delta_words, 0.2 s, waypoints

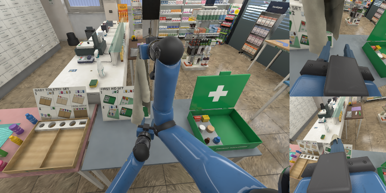R -3 203 518, -32 34 88, 94 1 34, 2. L 23 602 425, 18 26 95, 98 0 -19, 45. Base. Camera 1647, 0 68 73, 100 0 0

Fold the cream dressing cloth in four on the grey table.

R right 0 tipaway 0 close 2 L right 0 B500500500
